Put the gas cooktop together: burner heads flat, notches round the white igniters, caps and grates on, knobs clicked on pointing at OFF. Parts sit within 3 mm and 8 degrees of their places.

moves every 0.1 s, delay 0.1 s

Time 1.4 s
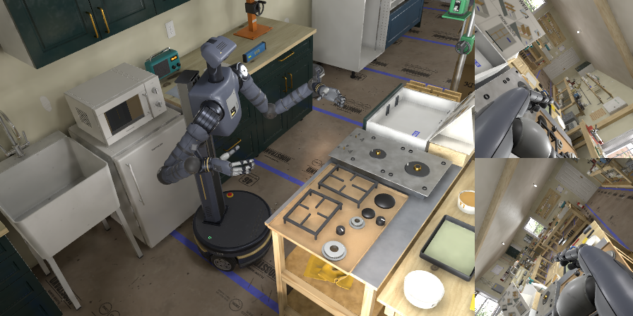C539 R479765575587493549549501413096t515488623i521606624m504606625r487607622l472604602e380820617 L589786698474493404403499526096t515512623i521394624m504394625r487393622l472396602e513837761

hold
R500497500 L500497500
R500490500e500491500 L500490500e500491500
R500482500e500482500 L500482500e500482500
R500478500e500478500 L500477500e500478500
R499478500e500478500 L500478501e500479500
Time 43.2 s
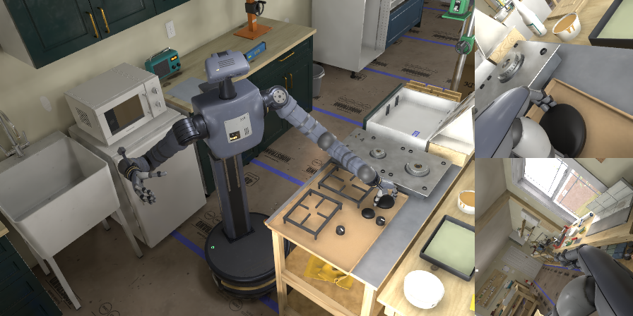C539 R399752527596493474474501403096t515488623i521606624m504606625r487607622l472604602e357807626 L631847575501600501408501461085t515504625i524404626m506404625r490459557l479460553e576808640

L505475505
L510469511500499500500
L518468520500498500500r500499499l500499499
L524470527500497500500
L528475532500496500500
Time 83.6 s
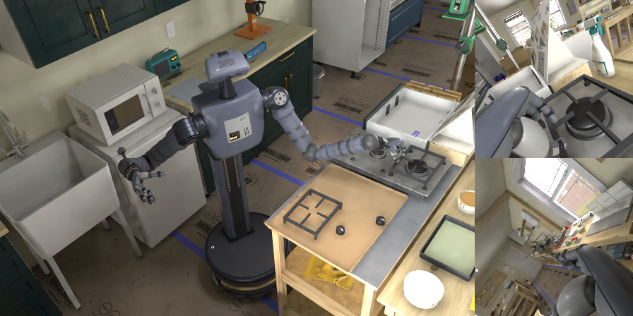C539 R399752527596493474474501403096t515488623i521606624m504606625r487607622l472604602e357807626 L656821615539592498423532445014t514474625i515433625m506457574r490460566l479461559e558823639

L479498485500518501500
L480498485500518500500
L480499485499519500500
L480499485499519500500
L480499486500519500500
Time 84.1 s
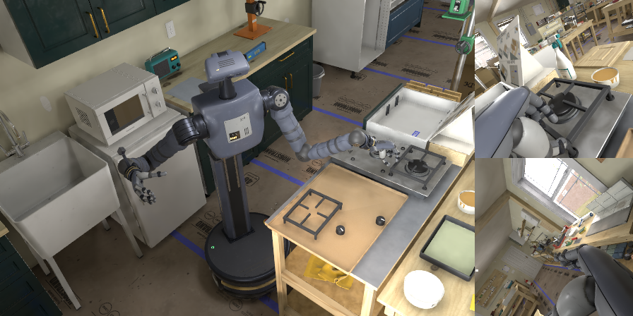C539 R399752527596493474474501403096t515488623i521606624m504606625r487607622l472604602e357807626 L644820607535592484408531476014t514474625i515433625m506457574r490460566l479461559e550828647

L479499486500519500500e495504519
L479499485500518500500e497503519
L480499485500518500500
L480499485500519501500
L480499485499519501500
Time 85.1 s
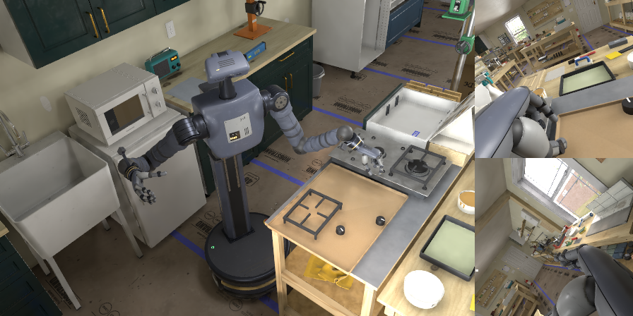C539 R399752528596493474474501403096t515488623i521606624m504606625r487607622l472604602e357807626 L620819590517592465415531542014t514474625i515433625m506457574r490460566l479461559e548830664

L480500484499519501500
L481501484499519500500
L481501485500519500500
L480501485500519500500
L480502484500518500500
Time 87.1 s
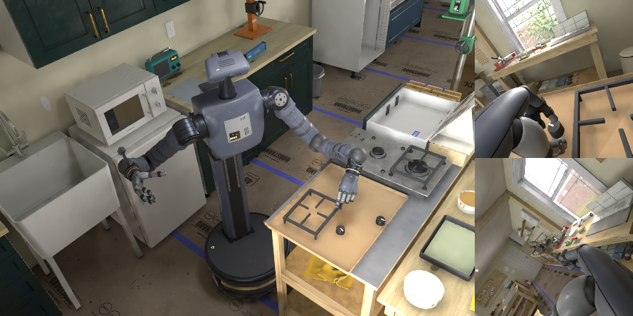C539 R399752527596493474474501403096t515488623i521606624m504606625r487607622l472604602e357807626 L573827555468593480532530590014t514474625i515433625m506457574r490460566l479461559e567820653

L483505486500515501500
L487504489500512500500
L490503493500508500500
L494501496500505500500
hold
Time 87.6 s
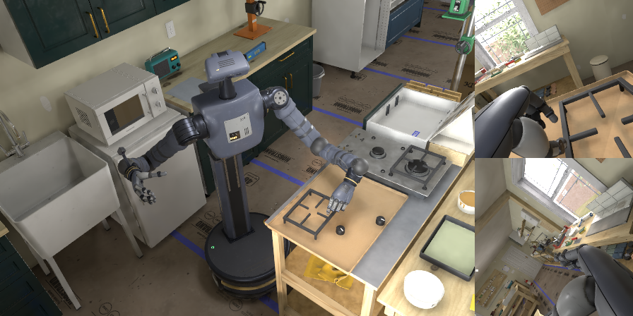C539 R399752527596493474474501403096t515488623i521606624m504606625r487607622l472604602e357807626 L565830550464592488551530580014t514474625i515433625m506457574r490460566l479461559e568817642

hold
hold
L498505502
L495510504
L492517506
L491522506
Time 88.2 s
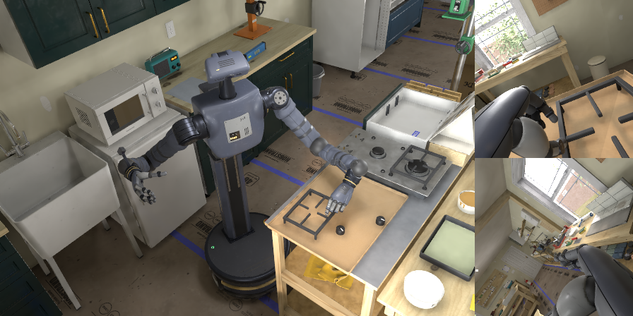C539 R399752527596493474474501403096t515488623i521606624m504606625r487607622l472604602e357807626 L564832550464592488552530580014t514474625i515433625m506457574r490460566l479461559e567818642

L493523505
L496522503
L499517501
L500511500
L500506500
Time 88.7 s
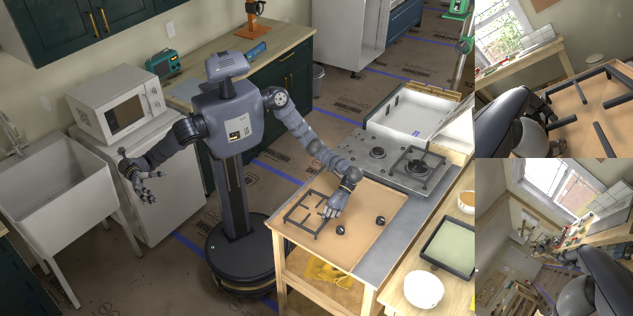C539 R399752527596493474474501403096t515488623i521606624m504606625r487607622l472604602e357807626 L561843552464592488552531580014t514474625i515433625m506457574r490460566l479461559e563821646

hold
hold
Lt501495500i500504500
Lt501494500i500505500
Lt500495500i500505500
Lt500495500i500505500
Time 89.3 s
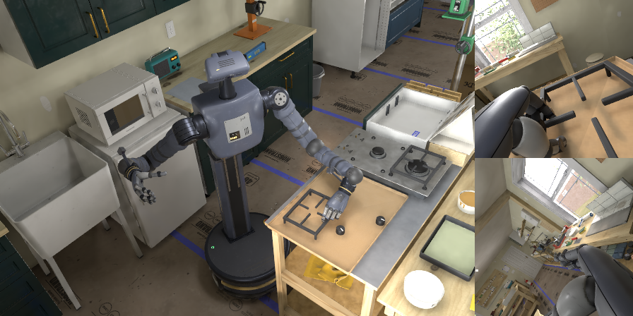C539 R399752527596493474474501403096t515488623i521606624m504606625r487607622l472604602e357807626 L561845552464592488552531580009t515470625i515436625m506457574r490460566l479461559e563821646

Lt500495500i501505500
Lt500495500i501505500
Lt500495500i501505500
Lt500495500i499500500
Lt500495500
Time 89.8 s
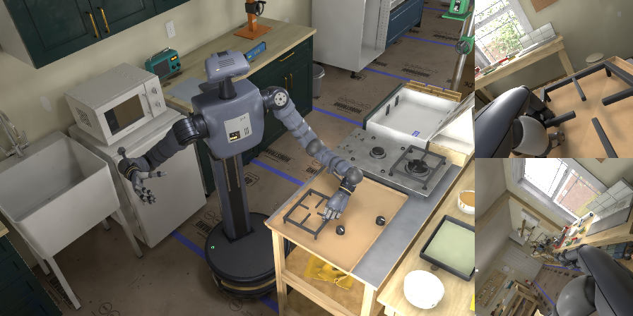C539 R399752527596493474474501403096t515488623i521606624m504606625r487607622l472604602e357807626 L561845552464592488552531580000t515463625i516441626m506456574r490460566l479461559e563821646

Lt500495498i501508497
Lt502479490i505526489m500500498r500500498l500499498
Lt505463476i509542474m500500497r500500497l500500497
Lt509455463i513548459m500500497r500500497
Lt509456464i512546460m500500497r500500497l501500498
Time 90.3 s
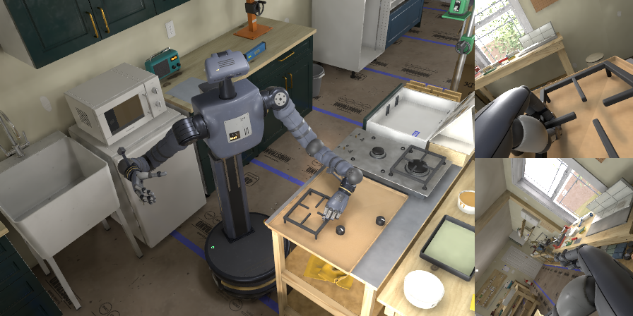C539 R399752527596493474474501403096t515488623i521606624m504606625r487607622l472604602e357807626 L560845552464592488552530580000t515454622i517447624m506456572r490460564l479461558e563821646

Lt509460469i511545463m500500497r500500497l501499498
Lt508468478i510543471m500500497r500500497l501499498
Lt507475484i508538477m500500497r500500497l500500498
Lt506481490i506531484m500500497l500500498
L500495500t505485492i505527487m500500497r500499497l500500498
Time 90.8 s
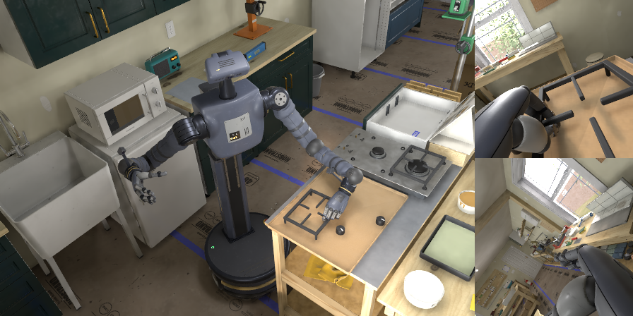C539 R399752527596493474474501403096t515488623i521606624m504606625r487607622l472604602e357807626 L561845552464592488552530580000t513450620i516444625m506456568r491460560l479460554e563822646

Lm500500497l500499498
L500497500t507477487i506530483m500500497
Lt507482492i505524488m500499498r499499499l500499499
Ll500499499
Lt509475486i506530482r499499499
L500497500500500502500t508478489i505525486r500499499
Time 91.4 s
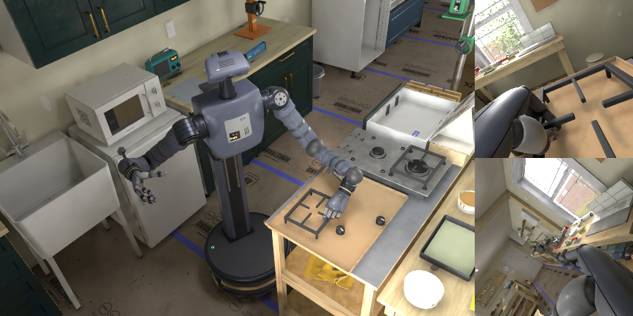C539 R399752527596493474474501403096t515488623i521606624m504606625r487607622l472604602e357807626 L560845552464592488552530580000t510453621i517448624m506455563r490459557l478459551e563821646

L500495500500499504500t510473485i506529482r500498499
L500493500501498505500t511469481i507533478
L500491500502497507500t512465476i508536472
L500487499503496510500t513461472i509539468
L499482499503495512500t515460468i510538466
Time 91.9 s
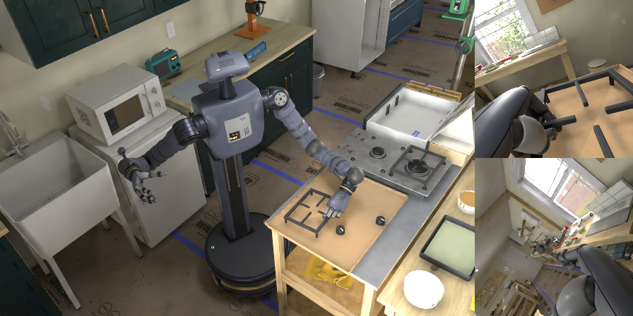C539 R399752527596493474474501403096t515488623i521606624m504606625r487607622l472604602e357807626 L560843552457589489547533582000t509451620i518453622m506455563r490457556l478458551e562821646

L499473499503496511500t517460468i509536469
L500464500503497508500i508532473
L500466500502498505500i508531474
L499477501
L500488501e500499496
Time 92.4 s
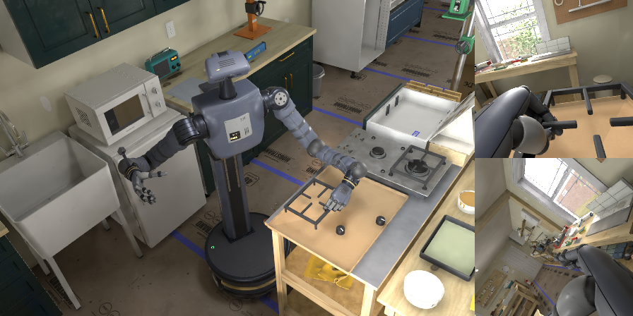C539 R399752527596493474474501403096t515488623i521606624m504606625r487607622l472604602e357807626 L559829551444582488536536586000t507450619i519458620m506453562r490456555l478458551e564820644

hold
hold
Lt519460467
L499497501502500502500
Li508530475
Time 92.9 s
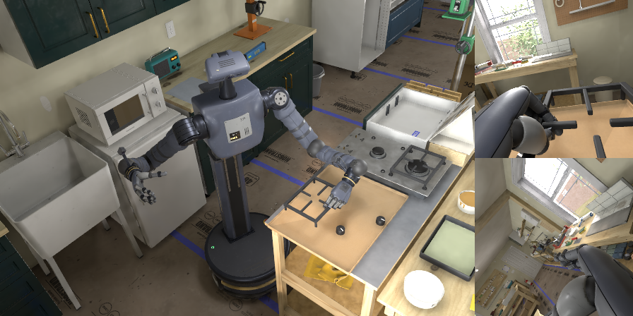C539 R399752527596493474474501403096t515488623i521606624m504606625r487607622l472604602e357807626 L559827551444582488536536586000t507450619i519458620m506453562r490456555l478458551e563820643

L501496501502499502500
L504495503502497501500
L508494506501494501500t519459466
L512493509501490501500
L515491512501487501500i508529476
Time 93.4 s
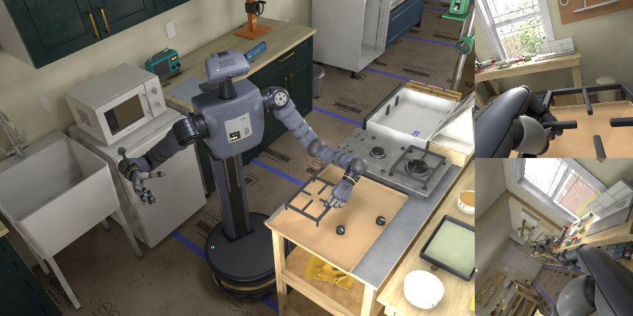C539 R399752527596493474474501403096t515488623i521606624m504606625r487607622l472604602e357807626 L561826552444582486531536588000t507450619i519458620m506453562r490456555l478458551e564821645

L517490514501484501500
L519490515501482502500t520459465i507529477
L520489516501482502500
L520489516501482501500
L519490516501482501500
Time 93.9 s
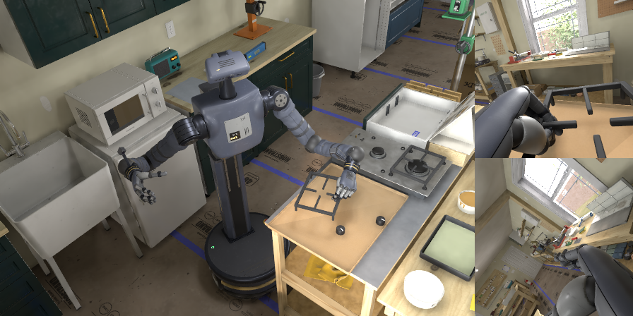C539 R399752527596493474474501403096t515488623i521606624m504606625r487607622l472604602e357807626 L571822559450581470503536593000t507450619i519458620m506453562r490456555l478458551e562823658

L519491517501482501500
L519491517501482501500t520458464
L519491517501482502500e487506514
L518491518501482502500e485507512
L518492518501482501500t521458463i507528478e487505512
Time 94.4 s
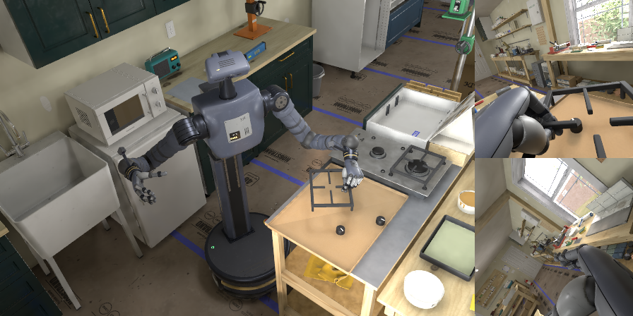C539 R399752527596493474474501403096t515488623i521606624m504606625r487607622l472604602e357807626 L583818567464582455470536589000t507450619i519458620m506453562r490456555l478458551e557826669

L519492519500483501500e487506512
L519493520500483502500e487506510
L518494520501482502500e487506508
L518494520501482501500
L517495521500482501500
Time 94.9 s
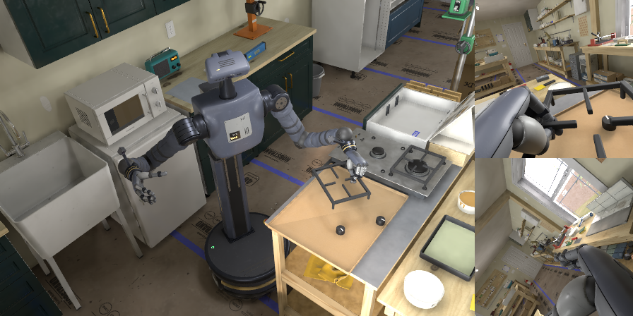C539 R399752527596493474474501403096t515488623i521606624m504606625r487607622l472604602e357807626 L595816577482582446442536573000t508450619i519458620m506453562r490456555l478458551e549829674

L517495522499482501500t521458461
L517496523500482501500
L516497524500482501500
L515497524500482502500
L514497524499482501500
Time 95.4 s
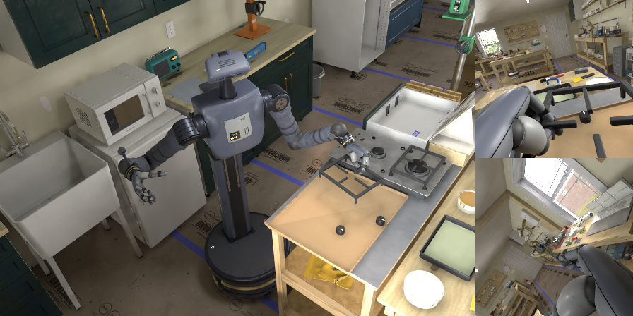C539 R399752527596493474474501403096t515488623i521606624m504606625r487607622l472604602e357807626 L606815588503582443421537549000t508450619i519458620m506453562r490456555l478458551e541831675

L513497524499482501500e484505498
L512497525500482501500e489503503
L512497525500482501500e494502508
L512498526499482501500e494502508
L511498526499482501500e495501507
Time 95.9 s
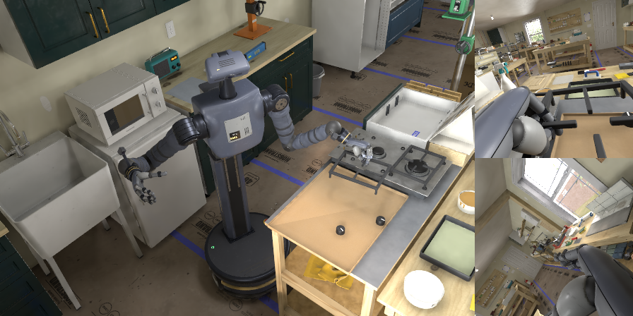C539 R399752527596493474474501403096t515488623i521606624m504606625r487607622l472604602e357807627 L615815602522582448409537519000t508450619i519458620m506453562r490456555l478458551e534833676

L510498526499482501500e495501506
L509498526499482500500e496501506
L508498526499482500500e497501505
L508498526499481501500e500501505
L507499526499481501500e501501503
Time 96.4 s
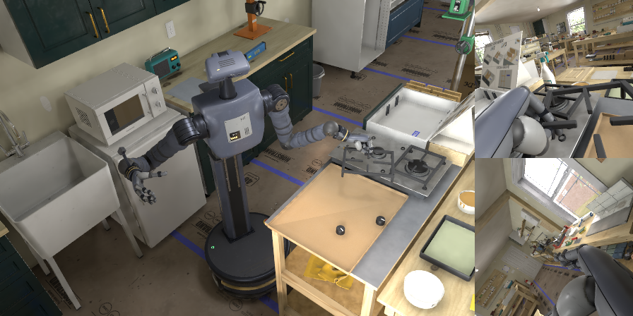C539 R399752527596493474474501403096t515488623i521606624m504606625r487607622l472604602e357807626 L622816617539582458408538487000t508450619i519458620m506453562r490456555l478458551e532833679

L506499525499482500500e499502498
L506499524499482500500e502501501
L505498524499482500500e503500499
L505498524499482500500e501503492
L504499524499481500500e501504489
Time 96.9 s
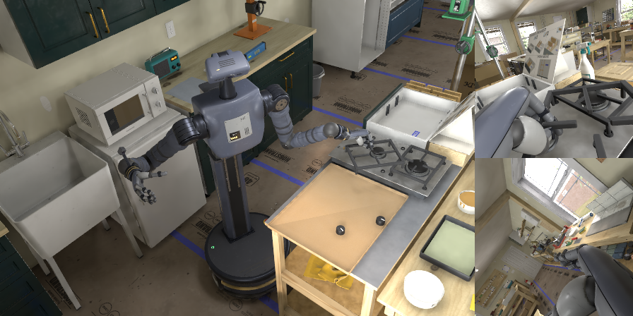C539 R399752527596493474474501403096t515488623i521606624m504606625r487607622l472604602e357807626 L627817631552582475418538456000t508450619i519458620m506453562r490456555l478458551e533832679

L503499523499481500500e504502492
L502498523499482500500e507500498
L502498523499482499500e507500496
L502498523499482499500e505501490
L502498522499482499500e505502487
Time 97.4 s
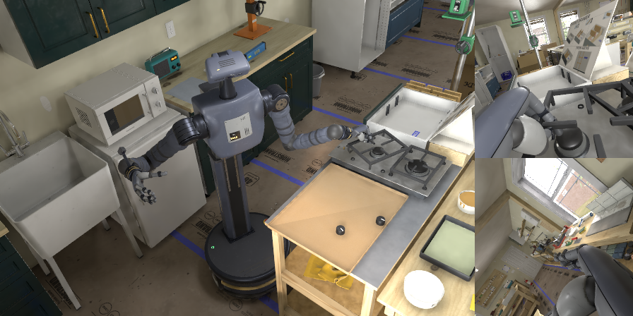C539 R399752527596493474474501403096t515488623i521606624m504606625r487607622l472604602e357807626 L630818645557582495439539431000t508450619i519458620m506453562r490456555l478458551e535833676

L502499522499481499500e506502487
L502504520499483499500e503502489
L501512517498486499500e498502493
L500517512498490499500e494502496
L500515505e492502499
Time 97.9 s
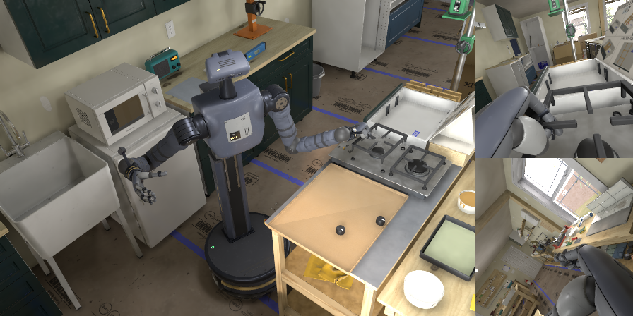C539 R399752527596493474474501403096t515488623i521606624m504606625r487607622l472604602e357807626 L632822658556581514464539415000t508450619i519458620m506453562r490456555l478458551e537833670

L499509500499499499500e493502501
L497503499e495501502
Le497501501
L498496500
L499496500498500498500
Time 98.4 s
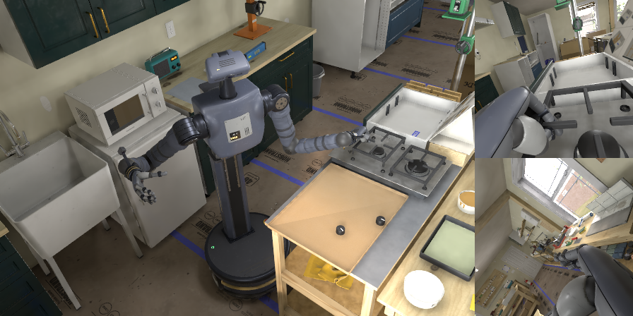C539 R399752527596493474474501403096t515488623i521606624m504606625r487607622l472604602e357807626 L632828659555582516467539414000t508450619i519458620m506453562r490456555l478458551e535834670

L499496500497500497500
hold
hold
L498496500498500498500
L498497500
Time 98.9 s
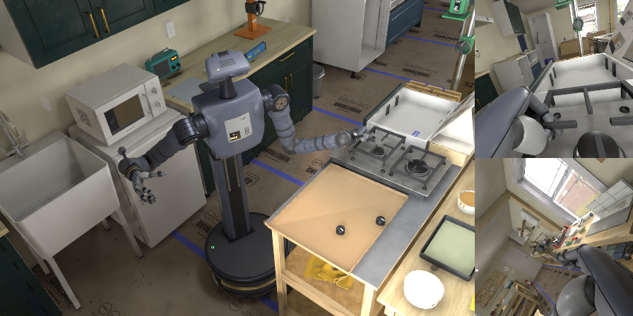C539 R399752527596493474474501403096t515488623i521606624m504606625r487607622l472604602e357807626 L632827659557581515468539414000t508450619i519458620m506453562r490456555l478458551e535834670

L498502499e500500504
L498507498498500499500e500499509
L499511499e500498512
L499512499e498499510
L498511500
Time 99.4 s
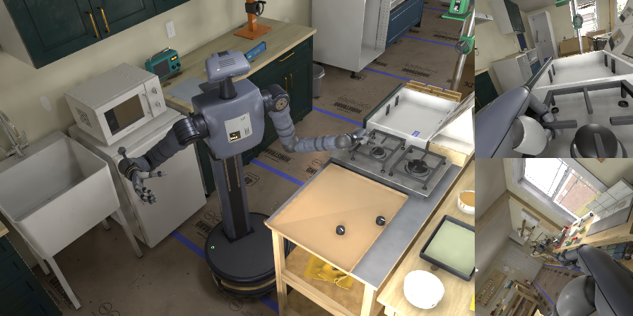C539 R399752527596493474474501403096t515488623i521606624m504606625r487607622l472604602e357807626 L632832659557581514468538413000t508450619i519458620m506453562r490456555l478458551e535833673

L498507499498500498500
L498503499
hold
hold
hold
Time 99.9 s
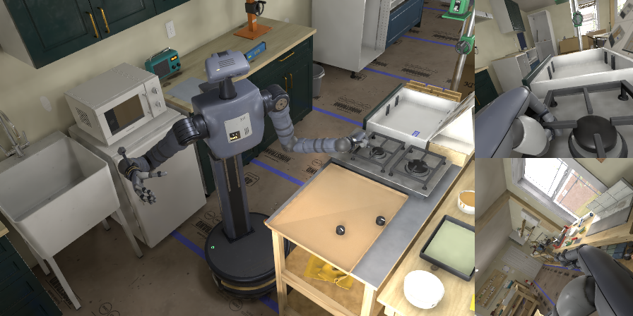C539 R399752527596493474474501403096t515488623i521606624m504606625r487607622l472604602e357807626 L632836658557581514468538413000t508450619i519458620m506453562r490456555l478458551e534833674

L498498500499501500500t518463472i505523484
L499500500500502503500t508484492i502509495m500500501
L499499499500504505500t500501500i500499500
L498497499500505507500t500502500i500499500
L498496498501506509500t501503500i500498500
L498495497502507510500t501503500i499497500
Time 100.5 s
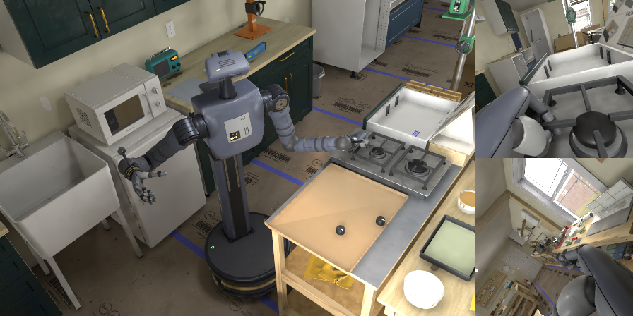C539 R399752528596493474474501403096t515488623i521606624m504606625r487607622l472604602e357807626 L632836658551585513461536415000t506453619i518456621m506453562r490456555l478458551e535833675

L497495497501507509500t505515504i498485503m500500502r500501502l500501501
L497495498501506508500t508520505i497480504m500502505r500502506l500502505
L497497499501504506500t508518504i497479503m500503508r500502504l500501504
L499499499501503504500t504507502i499491502m500501505r500502506l500500504
Li500499501m500502504r500501505l501501504
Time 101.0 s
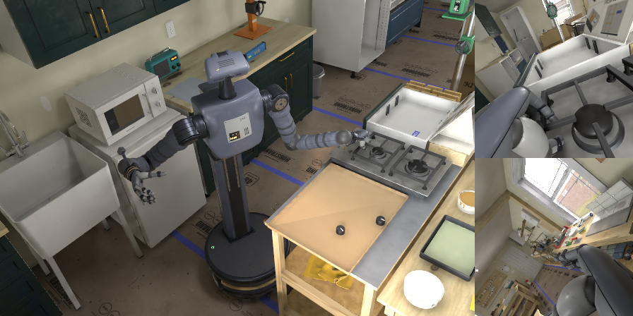C539 R399752527596493474474501403096t515488623i521606624m504606625r487607622l472604602e357807626 L630834657539592510447532421012t514472623i515434625m506455568r490459560l478460555e538832676

L501501500500500501500m500501504r500501505l501501504
Lr500500502
Lr500500501
hold
hold
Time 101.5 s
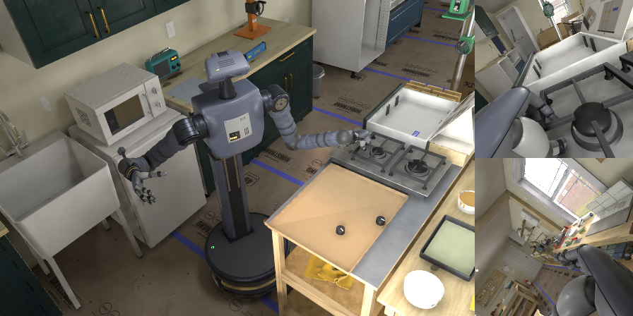C539 R399752527596493474474501403096t515488623i521606624m504606625r487607622l472604602e357807626 L630834657537592510445531422013t515473624i515433626m506457574r490460566l479461559e539832676

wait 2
L500501501
L500502501
L500502501
hold
L500500500
Lm500499501
L500497500t500507500i500493500
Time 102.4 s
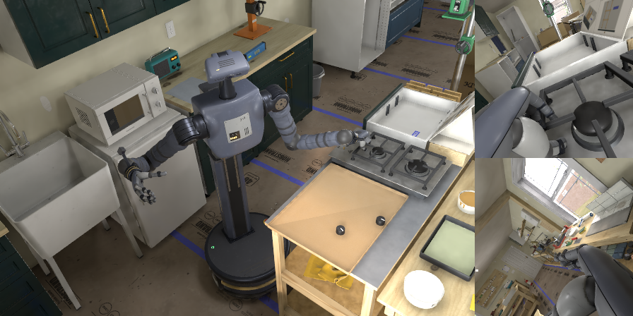C539 R399752527596493474474501403096t515488623i521606624m504606625r487607622l472604602e357807626 L630835657537592510445531422013t515473624i515433626m506457574r490460566l479461559e539832676

L500491500t500516500i500485500
L499484497t500515500i499486500e509497500
L498477490499501500500e512498493
L497475479497502499500e510501479
L494480466495502498500e508502472
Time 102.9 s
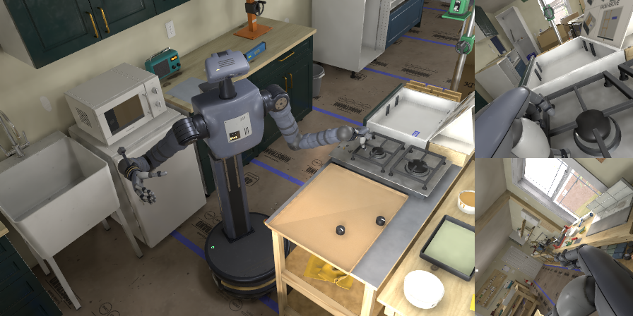C539 R399752528596493474474501403096t515488623i521606624m504606625r487607622l472604602e357807626 L630827654538592509445530422037t515489624i515418626m506456575r490460566l479461559e542831675

L491486455494502498500e506501471
L491491451493503498500
L491495451493503498500
L491498450493503497500
L491500450492504497500
